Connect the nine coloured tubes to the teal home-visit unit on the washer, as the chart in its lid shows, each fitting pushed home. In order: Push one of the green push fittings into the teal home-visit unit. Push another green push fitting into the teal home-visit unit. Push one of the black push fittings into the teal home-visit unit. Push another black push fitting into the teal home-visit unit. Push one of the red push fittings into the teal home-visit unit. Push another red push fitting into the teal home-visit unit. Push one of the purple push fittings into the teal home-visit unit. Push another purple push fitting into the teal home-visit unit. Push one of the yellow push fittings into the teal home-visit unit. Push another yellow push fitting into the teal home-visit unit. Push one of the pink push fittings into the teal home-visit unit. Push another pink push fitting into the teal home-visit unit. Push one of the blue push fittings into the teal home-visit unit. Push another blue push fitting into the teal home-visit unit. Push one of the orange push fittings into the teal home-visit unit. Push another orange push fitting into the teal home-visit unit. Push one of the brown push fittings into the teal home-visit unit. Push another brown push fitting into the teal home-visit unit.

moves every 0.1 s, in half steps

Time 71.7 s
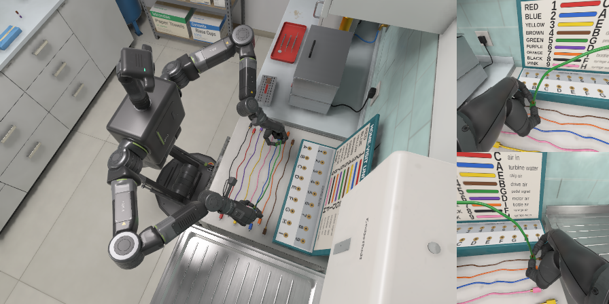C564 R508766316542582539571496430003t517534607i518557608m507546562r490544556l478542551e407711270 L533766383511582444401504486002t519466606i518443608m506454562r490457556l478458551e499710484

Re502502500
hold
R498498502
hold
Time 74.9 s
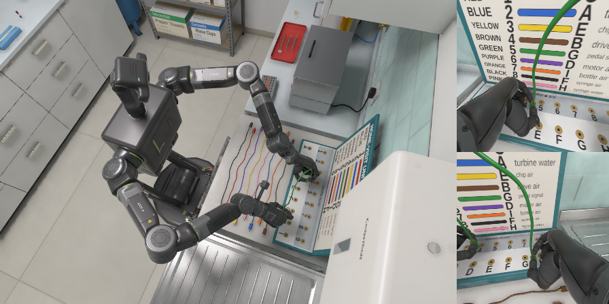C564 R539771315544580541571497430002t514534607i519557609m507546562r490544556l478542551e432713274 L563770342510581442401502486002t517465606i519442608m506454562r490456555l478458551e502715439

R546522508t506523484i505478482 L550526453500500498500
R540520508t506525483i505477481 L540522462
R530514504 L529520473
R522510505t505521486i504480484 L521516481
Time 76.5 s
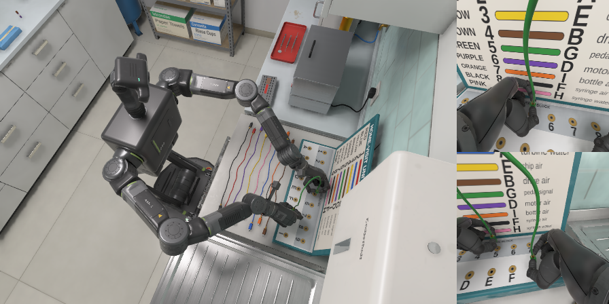C564 R548776316544580540571496430002t515534607i519557608m507545562r490544556l478542551e440717281 L572776333511580442401503486001t516465606i524443608m506454562r490457556l478458551e501723424

R502514504509500488500 L498516506492500498500t504489494
R500520502509500490500t503513493i503487491l501500500 L498522508492500498500
R500518502504500494500t503512494i503488492 L498520504
R498512502 L498514502
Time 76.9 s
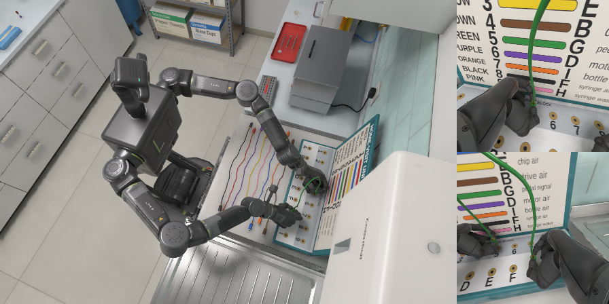C564 R548780317549575544571495430002t516534607i518557608m507545562r490544556l478542550e439722279 L573781334511578438401503486001t517465606i524443608m506454562r490457556l478458551e501726426

R498510502 L498508502
R498508500 L498506502
R498510500t502514492i503487491 L498508502
R498512502t502516491i503485490 L498508500t504489494
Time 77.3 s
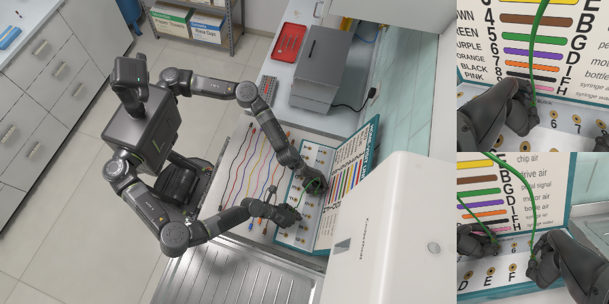C564 R548781317549575544571495429002t517534607i519557608m507545562r490544556l478542550e439724279 L573782334512578438401503486001t517465606i524443608m506454562r490457556l478458551e501727425

R498512502t502519489i504483488 L498508502t504487493i498512491
R498514502t502521487i504481486 L498510500t504485492i498515490
Rt503523485i504479484 Lt503482490i501516489
Rt503525483i505477482 L496508498t502480488i504518489
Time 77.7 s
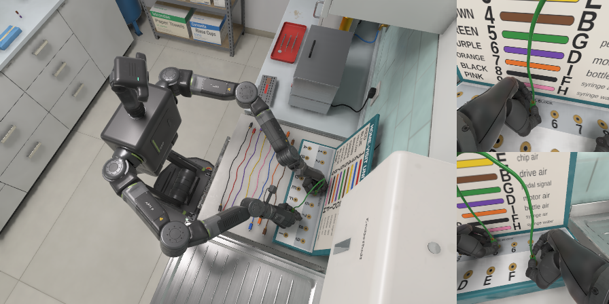C564 R548782317549575544571495429002t517534607i519557608m507545562r490544556l478542550e439724280 L573783334512578438401504486002t520465606i518442607m506454562r490457556l478458551e501728425

Lt502478485i504520486
Lt502475483i505522484
hold
Lt502476484
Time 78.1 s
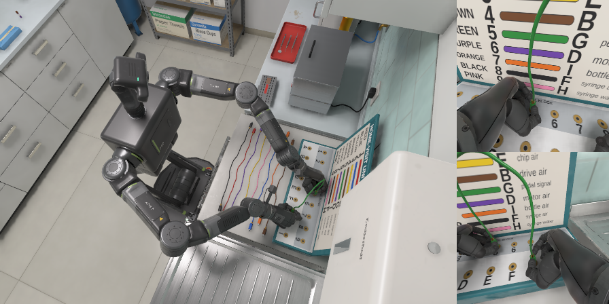C564 R548782317549575544571495429002t517534607i519557608m507545562r490544556l478542550e440724280 L573783334512578438401504486002t520465606i519442607m506454562r490457556l478458551e501728425

hold
hold
R500512500
R498516500 L496510500
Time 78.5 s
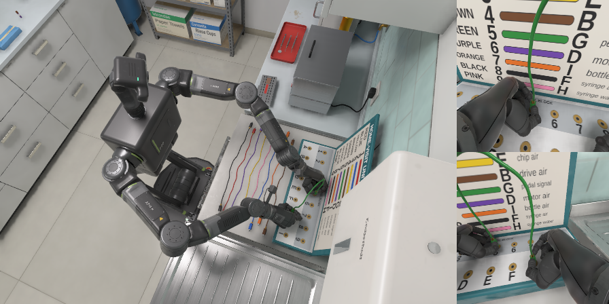C564 R548782317549575544571495429002t517534607i519557608m507545562r490544556l478542550e440724280 L573783334512578438401504486002t520465606i519442607m506454562r490457556l478458551e501728425

R498522500 L496516500
R498526500 L496520500e498504496
R500528502 L496524500
R500530502 L496524498
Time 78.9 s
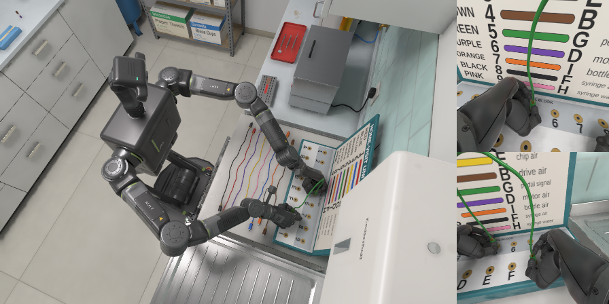C564 R548783317550575544571494429002t518534607i519557608m507545562r490544556l478542550e440725280 L573784334512577438401504486002t521465606i519442607m506454562r490457556l478458551e501728424

R500532502 L496526498
R502526504 L498526496
R502528504
hold
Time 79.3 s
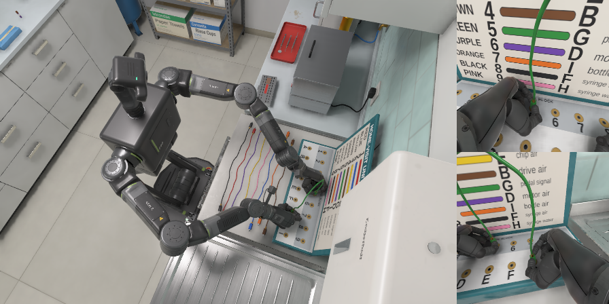C564 R548783317550575544571494429002t518534606i519557608m507545562r490544556l478542550e440726280 L573785334512577438401504485002t522465606i519442607m506454562r490457556l478458551e500729424

L498522496
hold
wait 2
Lt498477484i505523483
Rt502523485i504479485 Lt500479486i505521485
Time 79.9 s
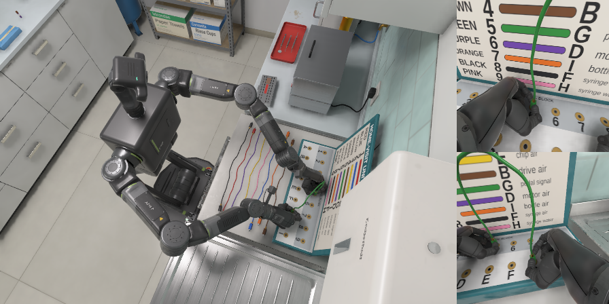C564 R548783317550575544571494429002t518534606i519557608m507545562r490544556l478542550e440726280 L573786334512578438401504486002t522465606i519442608m506454562r490457556l478458551e500729423

R500518502t501511494i502489494 L498510498t499490495i502511495
R500508502t500499500i500499500 L498506500t500501500i500501500
R500502502i499501500 L498502502i500499500
R500498502t499498500i499502500 Lt500502500i500498500
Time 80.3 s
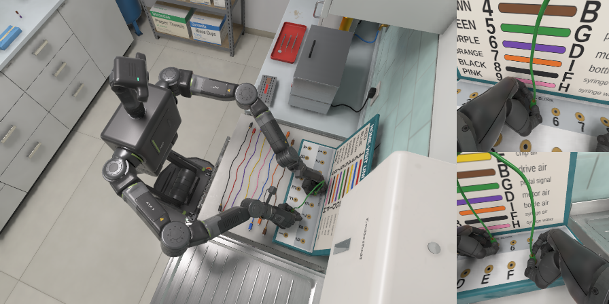C564 R548784317549575544571495429003t519533606i520557608m507545562r490544556l478542550e440726280 L573786334512578438401503486003t522466606i519442608m506454562r490457556l478458551e501729424

Rt499497500i499503500 L498496502t500503501i500497500
R498494502t499496501i499504500 Lt500504500i499497500
R496492502t499497500 L496494502
R496490504t500499500i500503500m500499504r500499502l500499501 L496492502t498500500i499498500m500501504r500501502l500501501
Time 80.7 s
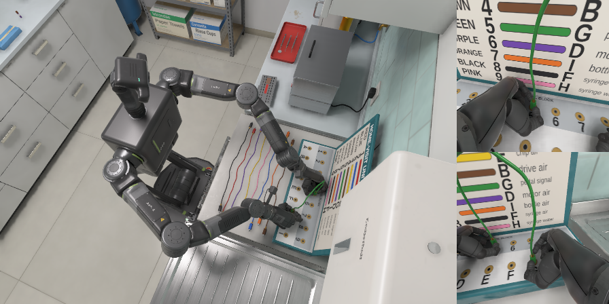C564 R548783317549575544571495429009t518529607i518561608m507545562r490544556l478542550e440725280 L573786334511578438401503486009t522470606i518438608m506454562r490457556l478458551e501729425

R490486499t500502500i500502500m500498507r500498506l501498505 L495486510t497499500m500502507r500502506l501502505
R484482493t500502500m500498507r500499504l500498504 L491480520t497499500i500499500m500502507r500501504l500501503
R471476485498500502500i499500500m500500506r500498505l500499505 L484472533502500500500t498500500m500501507r500502506l501501505
R459470486494498504500m500501505r500499504l500499504e475464479 L474468539506502500500t498500500l501501504
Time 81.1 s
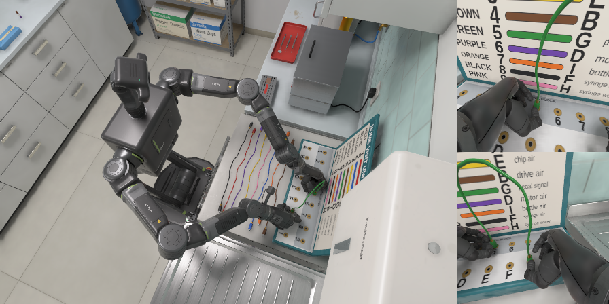C564 R545780315549576543571495429008t518530607i518563608m507543571r490542561l478540555e437723277 L571782337512578439401503486007t519469606i518437608m506457571r490459561l478460555e502726430

R445464489486496509500r500498503l501499504 L460464548514504499500e507452550
R432462493479494515500t500499500i500501500r500500502l501500502 L445462553522506499500m500499502r500500502l500500502
R424466502473494519500t499493500i499507500r500500502 L431464558528506501500r500500502
R422472508471494521500t498488501i498512500l500500501 L425472564534508500500t500501501i500499500m500500501l500500501e494444548
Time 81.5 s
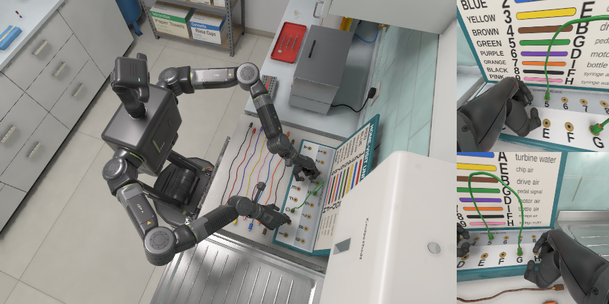C564 R532774313541585534573492432011t518528607i517566608m507544574r490540565l479539559e430712273 L561775348511586449401506489008t518469606i518437608m506456574r490460565l478460559e503715441

R427480514469492524500t498486504i498516504 L427482568538510498500t499507501i499493500e492444540
R431488516469492524500t497484511i498516512e496470506 L432490572540510498500t499512502i499488500e490448535
R433494517469492524500t499486515i499514516e501456514 L436494571540510500500t498513502i498485503e488454531
R433496519469492522500t501491512e505452520 L437496569540510500500t497516510i498484511e487456525
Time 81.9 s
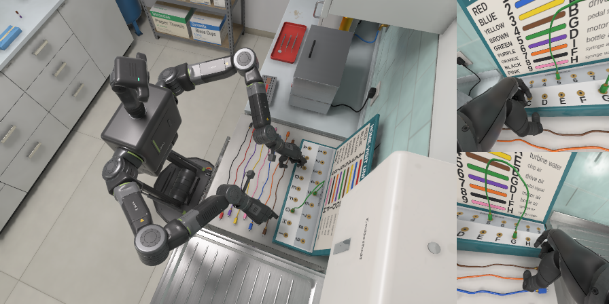C564 R517771315526595517578490438042t515509618i515587621m507544574r490540566l479539560e428703273 L547773363510596472400509498025t516481608i516425609m506457574r490460566l478461559e500704449

R435498519469492522500t500496505 L441500567540510500500t499514515i499488516e487460521
R437500521469492524500 L443498567540510498500t502511513e487462517
R439500519469492524500t499499500 L447500567540508498500t500505506i500497505e489468511
R441502521469492524500 L447502565540508498500e488468507
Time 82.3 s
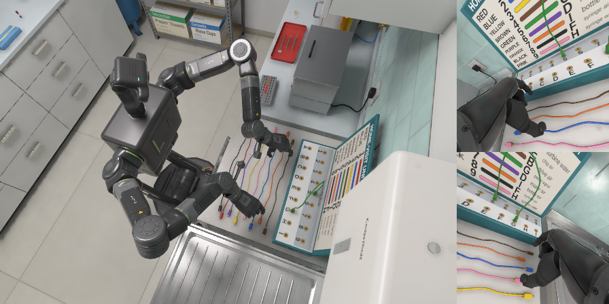C564 R504771318510599497583490445047t515505624i515590625m507544574r490540566l479539560e430695278 L536773377511599498401511507047t516496624i515411625m506457574r490460566l478461559e498697453

R443502519469492522500 L449502563538508500500t499501500e488470503
R441504519469492522500 L447502563540510500500t500501500
R441504521469494522500 L447502565540510498500e494488506
R441504521469494522500 L449502565540510498500e501504512
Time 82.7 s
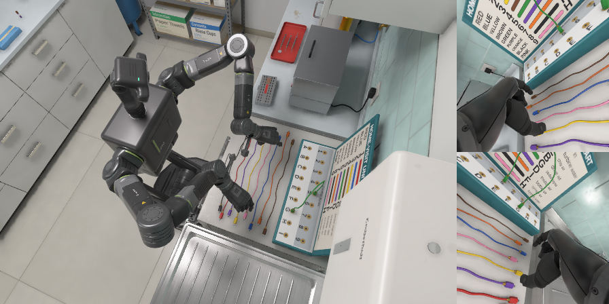C564 R492772321497597476587491451048t515504624i515590625m507544574r490540566l479539560e435689286 L526774391513596524402509516048t515497624i515410625m506457574r490460566l478461559e496692454

R441506521469492522500 L449506567538508498500e498498504
R441508521469492524500 L447508567538508498500e496490494
R439512521469494524500 L445510567540508498500e497488488
R437514521469494522500e543504556 L445512567540510498500e499492484
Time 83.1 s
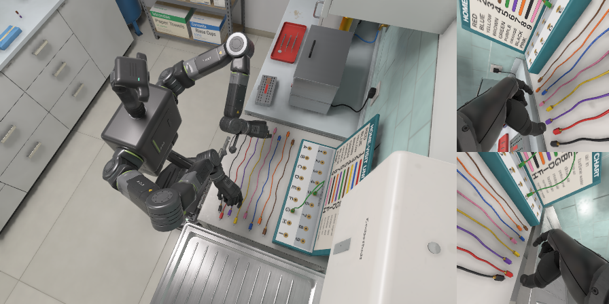C564 R480774324484588455590495457048t515504624i515590625m507544574r490540566l479539560e442686296 L515775406516586547403505524048t515497624i515410625m506457574r490460566l478461559e495691455

R435520521469492522500e546528548 L442518571540510498500e503496480
R437526523469492522500e549540550 L440524573538508498500e507504472
R437536521471494521500e551540563 L442534571536506498500
R439546521471494521500e554548573 L447542567534508498500
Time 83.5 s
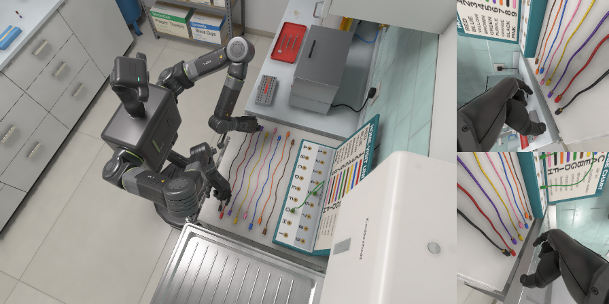C564 R466779328475573436593500463048t515504624i515590625m507544574r490540566l479539560e451693308 L504780422521571567405500530048t515497624i515410625m506457574r490460566l478461559e496692449

R451552517473494519500e549568562 L457548554528506499500
R465558514477494515500 L468552540524504499500
R478552507485496511500e527584519 L479548521516502499500
R488540501492498506500e514576491 L488538509508502500500
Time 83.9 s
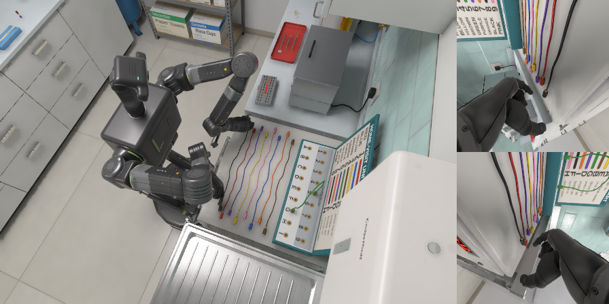C564 R459789330470558424594504466048t515504624i515590625m507544574r490540566l479539560e460707318 L498789431525559577406495534048t515497624i515410625m506457574r490460566l478461559e500702440

R494524498e505550480 L494524502
Re502520492
R498498500 L498498500500500500500
hold
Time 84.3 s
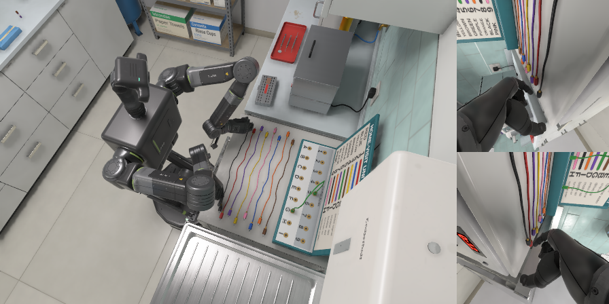C564 R458792330470557424594505466048t515504624i515590625m507544574r490540566l479539560e460713315 L497792431525558578406495534048t515497624i515410625m506457574r490460566l478461559e501705439

hold
L498498498
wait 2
R496498498 L498496498
hold
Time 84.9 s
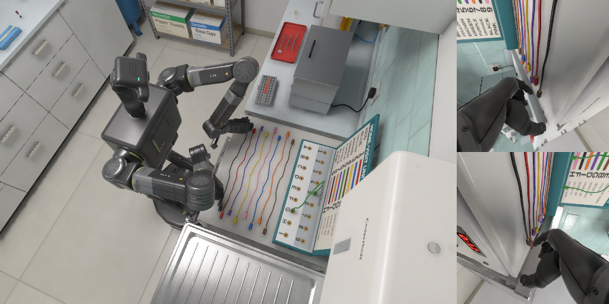C564 R458792330470557424594505466048t515504624i515590625m507544574r490540566l479539560e460713315 L497793431525558578406495534048t515497624i515410625m506457574r490460566l478461559e501705439

R498498498 L498498498
hold
hold
R504498496500488500500 L498498498500502500500
R508496494500476500500 L500496498500504500500
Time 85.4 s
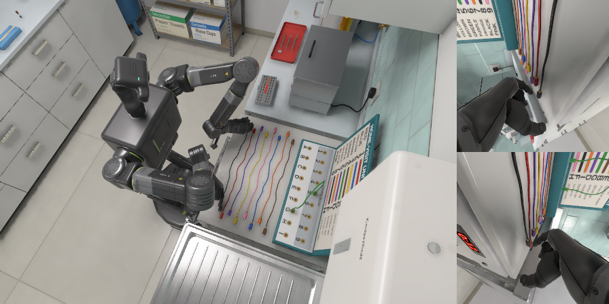C564 R459792330474557422596505471048t515504624i515590625m507544574r490540566l479539560e460713315 L497793431526558578406495535048t515497624i515410625m506457574r490460566l478461559e501705439

R514498491500476500500 L500496498
R513500489500486500500 L502498498
R510500492
R504498496500498498500
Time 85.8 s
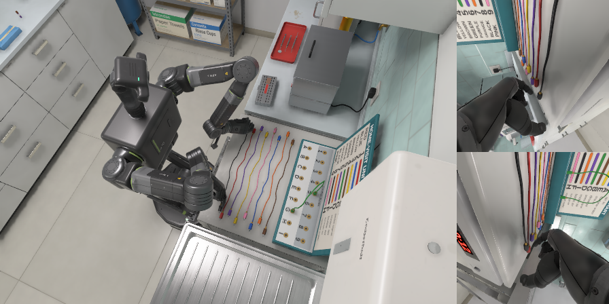C564 R462793328480557420598506480048t515504624i515590625m507544574r490540566l479539560e460710314 L498793430526558577407495536048t515497624i515410625m506457574r490460566l478461559e501705439

hold
R496498500
hold
hold
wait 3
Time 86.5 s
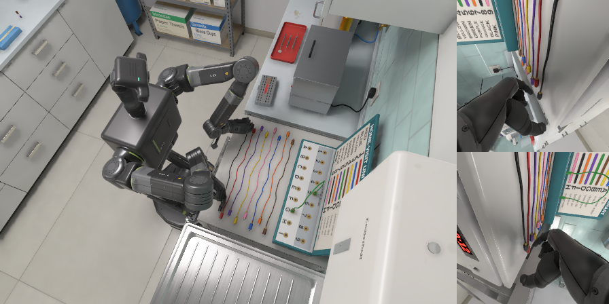C564 R462792328481557420598505480048t515504624i515590625m507544574r490540566l479539560e460710315 L498793430526558577407495536048t515497624i515410625m506457574r490460566l478461559e501705439

R496512500 L496510498500502500500
R496522500 L496520498500504500500
R498526500 L496524498
R498518500 L496518500
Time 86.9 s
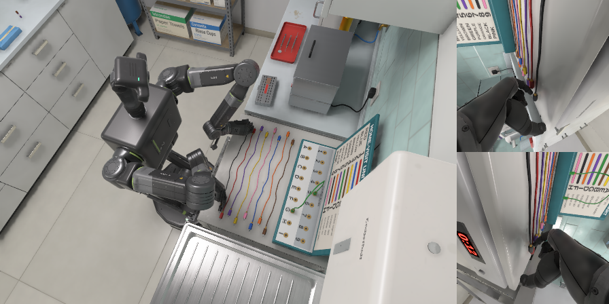C564 R462797328481557420598505480048t515504624i515590625m507544574r490540566l479539560e460713316 L498797430527558577407494537048t515497624i515410625m506457574r490460566l478461559e501708438

R490510501 L490510503
R480502503 L482502507
R476498505e502514496 L474498509
R476498505e499522490 L474498509
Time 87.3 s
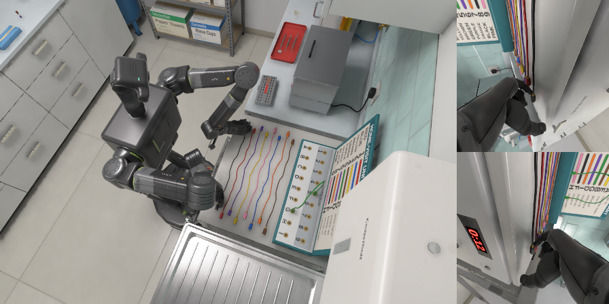C564 R459798329481557420598505480048t515504624i515590625m507544574r490540566l479539560e461716316 L494798432528558577407495537048t515497624i515410625m506457574r490460566l478461559e502711437

R476500503e500524492 L476498507
R476500503 L478498507
R476500503 L474498509
R478496503 L478496507
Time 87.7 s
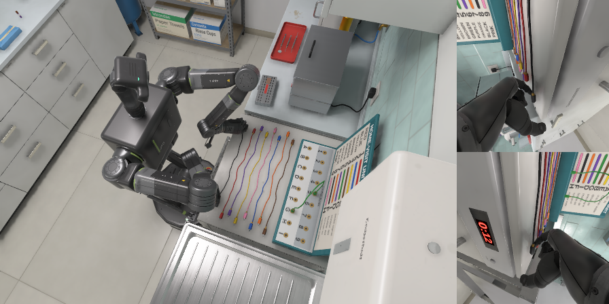C564 R454798329481557420598505480048t515504624i515590625m507544574r490540566l479539560e461719316 L490797433528558577407495537048t515497624i515410625m506457574r490460566l478461559e502714436

R488494503 L488494503
R498492500t500501499i500498496 L498492500t500499499i500502496
R506494498500506502500t500503495i500497495 L504494498502494502500t500496495i500503495
R508496496502512506500t501509500i501492500m500500499r500500499l500500499 L506496498502488504500t500491500i500508501m500500499r500500499l501500499
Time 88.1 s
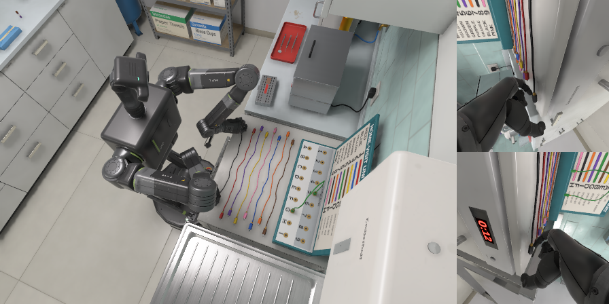C564 R454797330479557421597506478043t515507621i515586621m507544574r490540566l479539560e461719316 L490797434525558578407494535043t515493621i515414621m506457574r490460566l478461559e502713436

R508500494502514506500t500499499i500500498m499500501r499500500l501500500 L510500499502486504500t500500499i500500498m499500500r501500500l501500500
R505502490500514504500t500501495i500497492 L512502503502488504500t500499495i500503492
R503506488500512504500t500502490i500499492m500500501r500500501 L510504505500488504500t500500493i500500492
R505504488502510504500t500507488i500496490 L508502506500490504500t499496489i500504490m501500500r499500500
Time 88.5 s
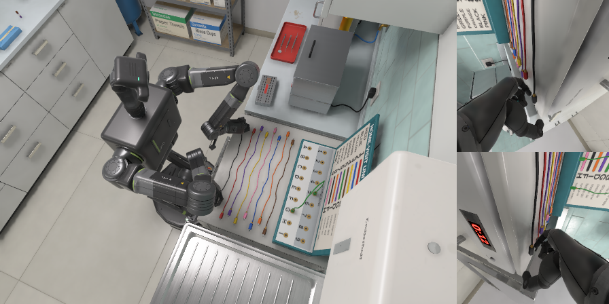C564 R455798328469557424595510469037t515511614i515582614m506544575r490540566l479539560e460719313 L492798434516558580404491526038t515490616i515417615m506457574r491460566l479461559e502712439

R505502490502510504500t500504492i500496492 L508500504500490504500t500496492i501504493
R506498492502510502500t501504494i501496494 L508500500502490504500t501494492i501506494
R506498494502512502500t501504497i501496498 L508498500502488504500t501495495
R508498496502510504500t501507498i501495500 L508498498500490504500t501494497i501506499
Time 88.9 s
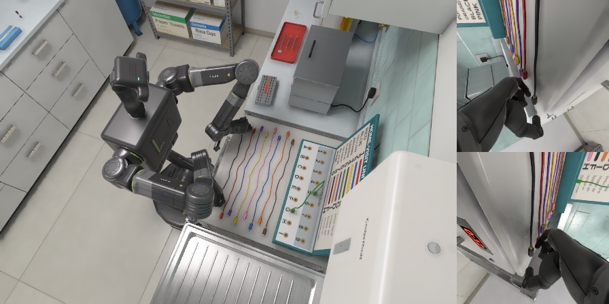C564 R457798326462557427592512462028t516517607i516576607m506544575r490540566l479539560e459718310 L494798435508557582403487519028t516483607i516424608m507457574r490460566l479461559e502712442

R508498496500510504500i500495500 L508496498500490502500t501494499i501505500
R506498496500508502500t501506500i501494501 L508496498500492502500t501493500i501505500
R506498496t501508500 L508496498t501491500i500505500
R504498498i501495500 L506496500i500505500
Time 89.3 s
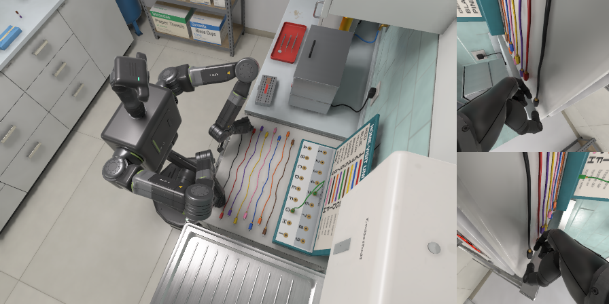C564 R458798326458557429590514458016t517526607i517569608m506544575r490540566l479539560e459718309 L496798434504557582402486515015t517474606i517431608m507457574r490460566l479461559e502711444

R502496498t500501500i500498499 L502498500i500503500
Rt500504498i501490496m500500498r500500498l500500498 Lt500499498i501507497m500500498r500500499l500500499
Rt500499500i500498500m500500499r500500499l499500500 Lt499504500i500502500m499500500r501500500l500501500
Rt500501499i500498500 Lt500501500i500501500
